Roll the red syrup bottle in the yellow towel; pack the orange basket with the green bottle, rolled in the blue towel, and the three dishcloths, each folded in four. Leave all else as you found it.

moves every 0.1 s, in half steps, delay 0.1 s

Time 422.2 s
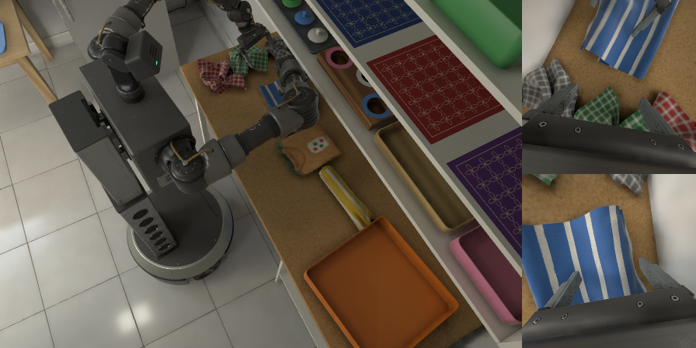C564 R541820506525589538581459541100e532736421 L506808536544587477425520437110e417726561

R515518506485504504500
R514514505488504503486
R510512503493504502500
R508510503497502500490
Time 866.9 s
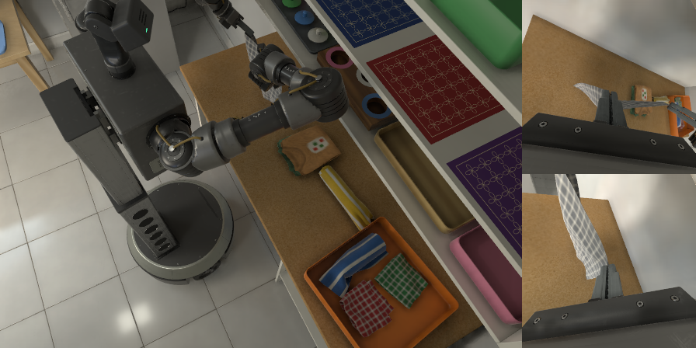C564 R519762476527571564580446526002e538682392 L494763523569572493534459415002e399712568

hold
hold
hold
hold
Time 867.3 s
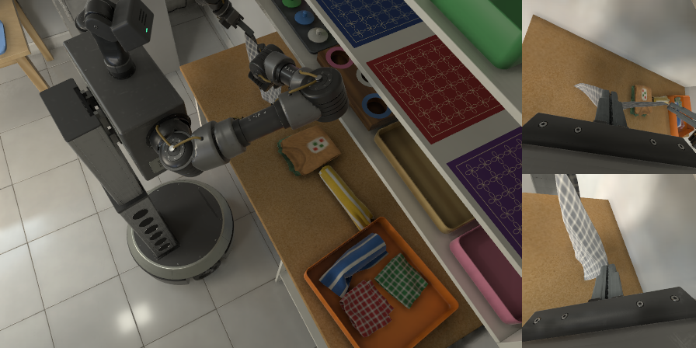C564 R519763476527571564580446526002e538682392 L494763523569572493534459415002e399712568

hold
hold
hold
hold
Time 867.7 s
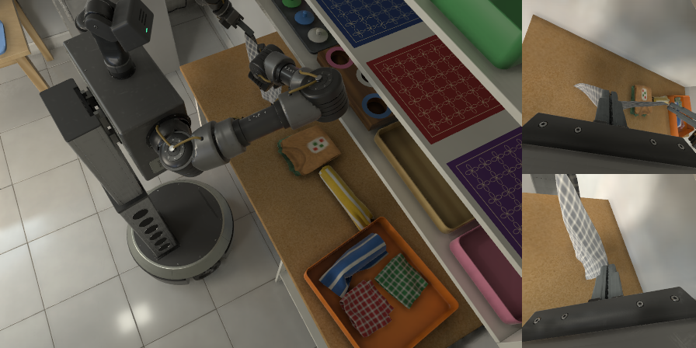C564 R519763476527571564580446526002e538683392 L494763523569572493534459415002e399712568

hold
R500508497 L499508502
R501518496499500502500 L497518500
R499530492 L493530500499498502500
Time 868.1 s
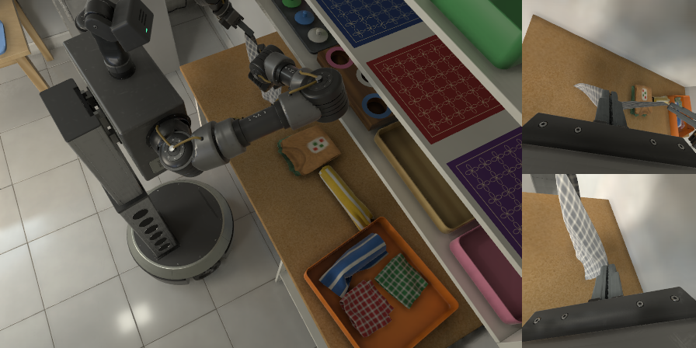C564 R519764476527572564580446526002e538683392 L494764523569572493534459415002e399712568

R496536492 L488538499
R487542488499498502500 L482540494499498502500e490522500
R478542486498498503500 L473540490496496502500e486518502
R467540480498498506500 L466540485496496502500
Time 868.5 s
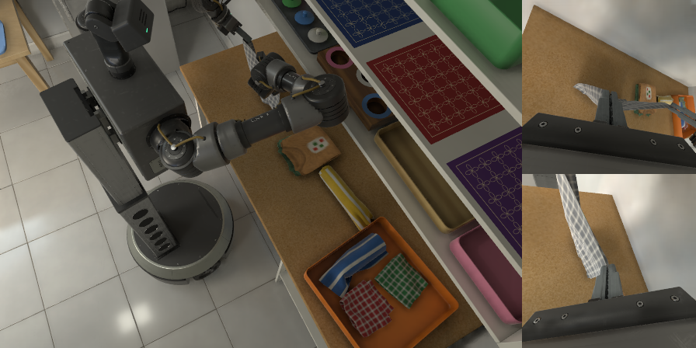C564 R517771474525573564581448527002e540689393 L491771522569572493535459416002e398716568

R463538480498498506500 L462540481496496502500
R463538480496498505500 L462540481496496502500
R466540479496498505500 L464538481496494502500
R466540479496498505500 L464540481495494504500
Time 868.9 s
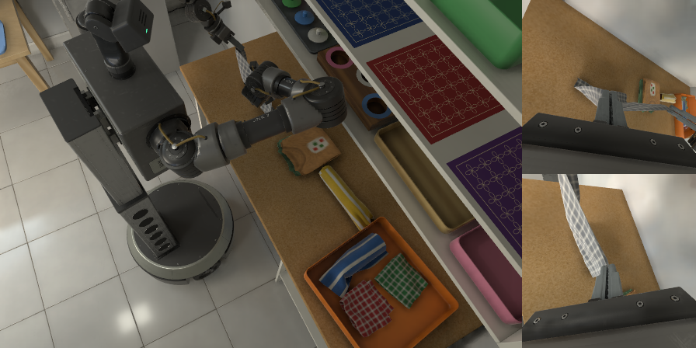C564 R510779471522575563583452529002e541694396 L484779519568573493538457419002e395721569

R466540479498498506500 L464538481495494504500
R464538481498498506500e500528517 L466538482496496502500
R464538481498498506500 L464540481496496502500
R464538481496498505500 L463540482496496502500
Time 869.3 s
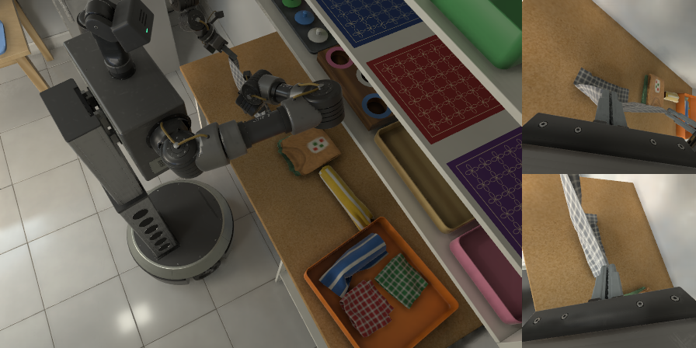C564 R502788466517577562584456531002e541702400 L476788515567574493543455422002e391728569

R464540481495498506500 L463538482495494504500
R464540481497498508500 L463538482
R466540479498498506500 L464538481496496502500
R466538479499498504500 L464540481496496502500
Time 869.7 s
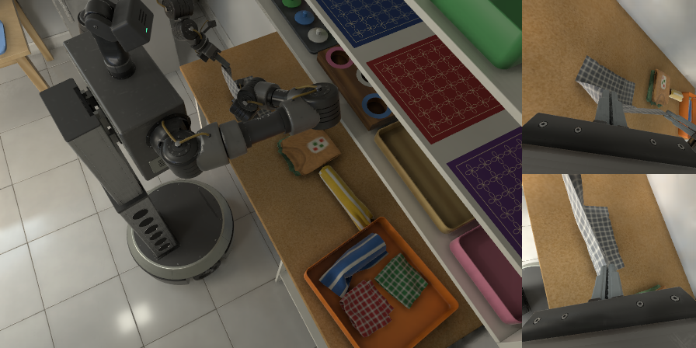C564 R496795463513579560586460533002e541708403 L470795511566575493546453424002e389733569

R464538481496498505500 L464540481496496502500
R464540481496498505500 L463540482498496503500
R464540481498498503500 L463538482498496503500
R466540479499498504500 L464538481496496502500
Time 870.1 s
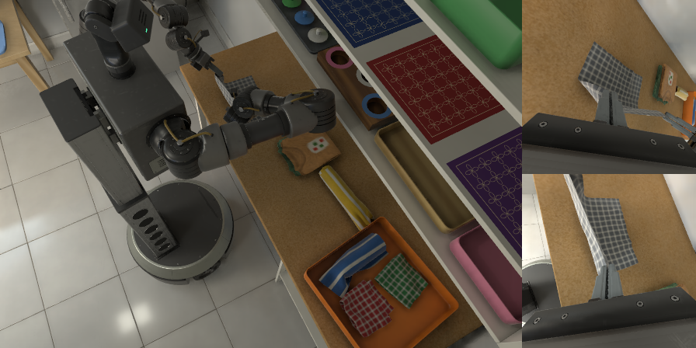C564 R488804459510580559586463535002e540720406 L462804507564576494549452427002e383742567

R466538479499498504500 L466538479
R466538479 L466540479497498500500
R464538481498498503500 L466538482
R466540482 L465538484497498500500
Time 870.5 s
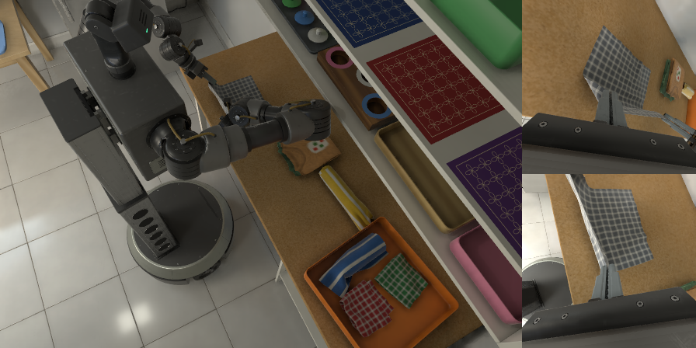C564 R482811455508580559587465536002e539729406 L456811504564577493551451429002e375749565

R468540483 L465540484
R467540480 L467540480
R467540480500500503500 L469540482500498500500e444540471
R469538482e489590432 L471536486
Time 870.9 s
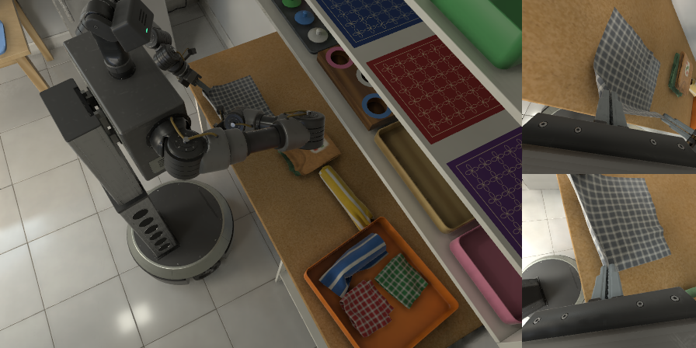C564 R474820451506581558587467537002e536747402 L448820500564577493552451430002e361760558

R474532485e487590425 L475532486
R479522492e482582424 L480524490
R485516494e480574420 L485518494
R494508495e484542448 L491510498
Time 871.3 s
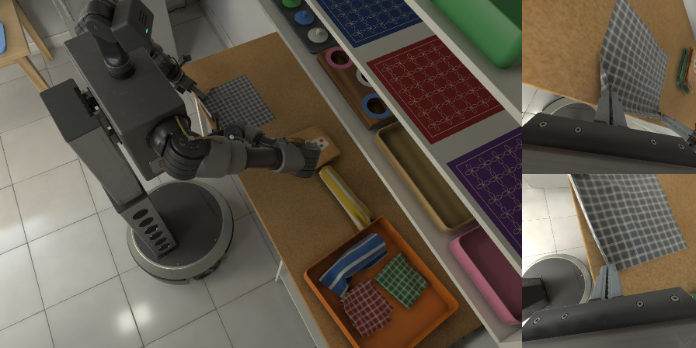C564 R470826449506581558587468537002e533763387 L444825498563577494552451430002e354765554

Re491520476 L497504498
hold
hold
hold
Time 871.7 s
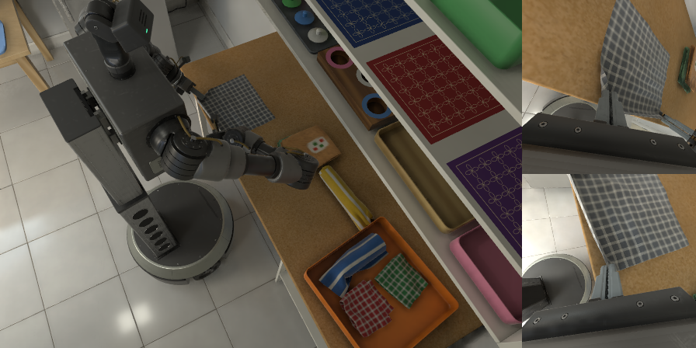C564 R470826449506581558587467536002e532766384 L444826498564577494552451430002e354766553

hold
R499496502499498502500 L503494500502502501500
R503492502498498503500 L504488501502504501500
R508486506495498506500 L509478504502506501500
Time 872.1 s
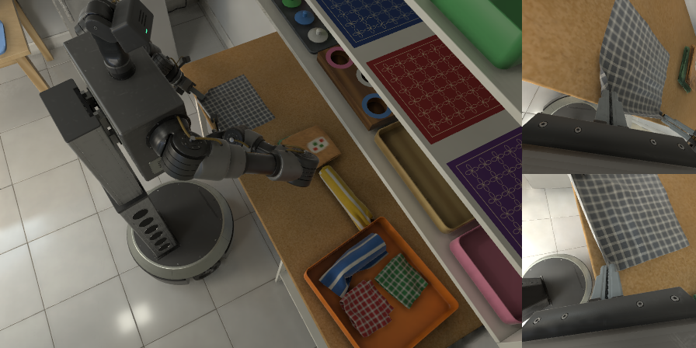C564 R470825449505581558587468537002e533762389 L444825497563577493551452429002e355765554

R511482506493496510500 L511474508503508502500
R512478507490496510500 L516468509503510502500
R515474506490496510500 L517466508504512505500
R520470510490496513500e522424511 L520464510504512505500
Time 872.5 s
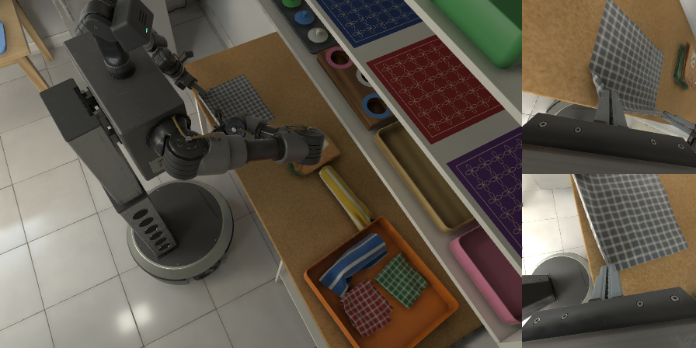C564 R472821450499584555588475540002e537750397 L446820499562578491548453426002e360760558

R522470511490494513500e524434488 L522466514505512504500
R522468514492494514500e522440481 L525468514505510504500
R521466516493494512500 L525468514504510505500
R525466516493496512500 L527468518504510505500
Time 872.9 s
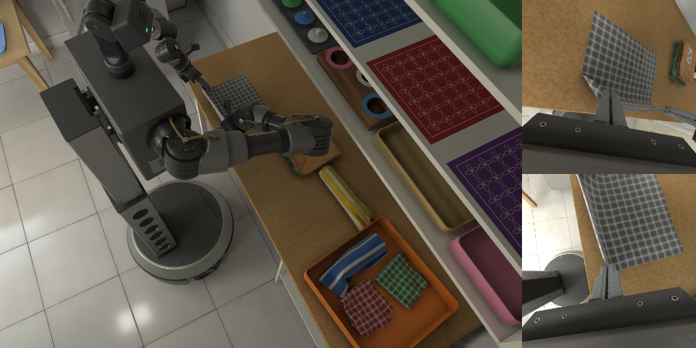C564 R476814453489587549588486545002e542734397 L452812502559580489543457420002e375748565

R525470516492496511500 L527472520505512504500
R528474519492496511500 L530478520505510504500
R528478519493496510500 L533480520505508504500
R532482521496496509500 L534482521502506504500
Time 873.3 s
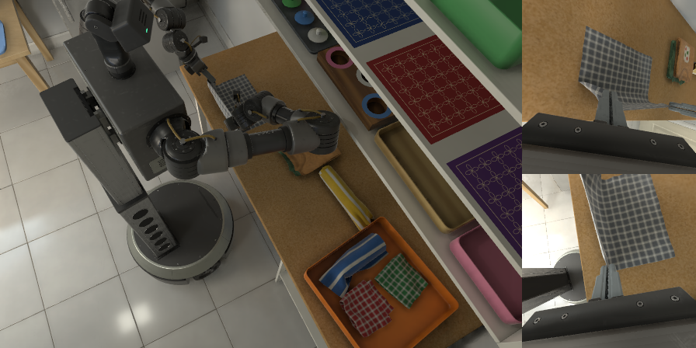C564 R482809457481588543588496548002e544726393 L458807506556582487538461416002e383740567

R533484522497498508500 L536482522503506502500
R533488522495498506500 L536486522503508502500
R533490522495498506500 L538492523503508502500
R533496522495498506500 L538498523
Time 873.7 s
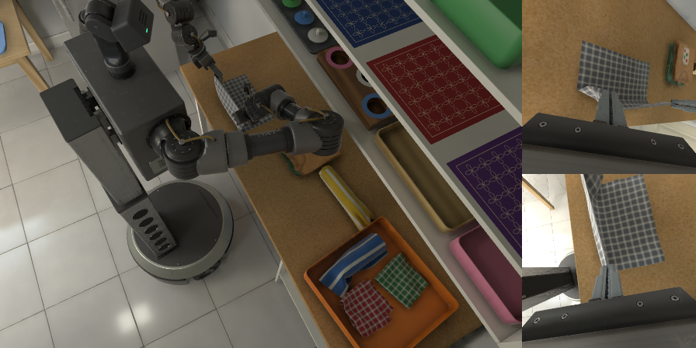C564 R488806461476588540587501549002e545722391 L465804510554583486534463414002e388736568

R536502522495498506500 L538502523502504501500
R536508522496498505500 L538506523502504501500
R536510522496498505500e499498504 L538510523502506501500
R533512522496498505500e498496509 L538512523502504501500
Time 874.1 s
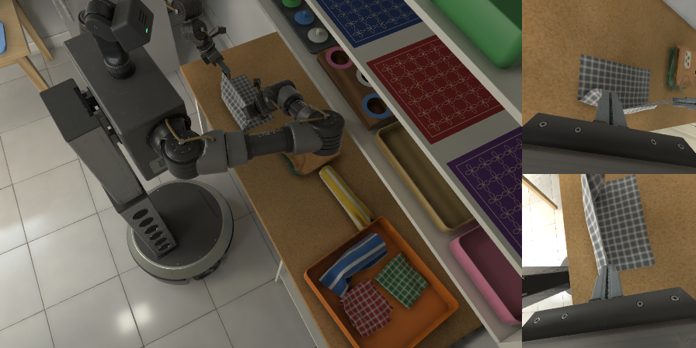C564 R495807465472588538586505550002e545722391 L472805514553584485533464413002e390736568

R533514522498498503500 L535514524502504501500
R532518521 L533518522e517502498
R530522520499500502500 L530522520
R528526519 L530526520
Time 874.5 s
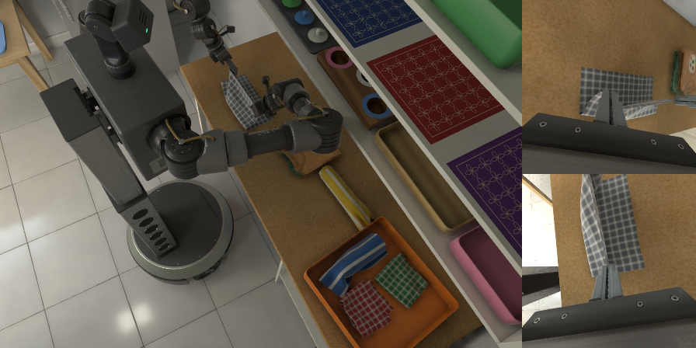C564 R502811470470588536585509551002e544723393 L480809519552584485531465412002e395737567

R527530518 L528528519
R525532516 L527532518
R524534515 L524532515
R520530513 L520530513
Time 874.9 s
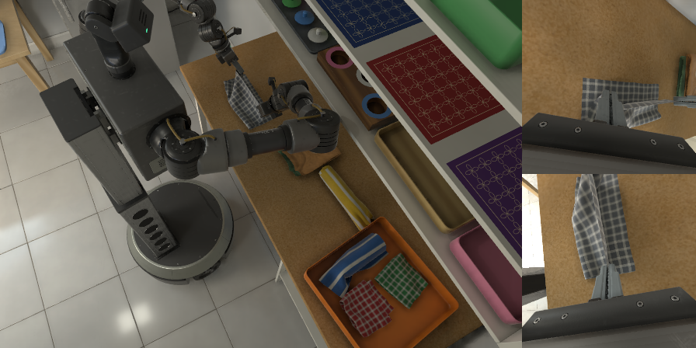C564 R507817474469588536585509551002e543727396 L485815523552584485531465412002e398741565

R517528510 L517528510
R512524507 L514524508
R508518506 L508518506
L503510502
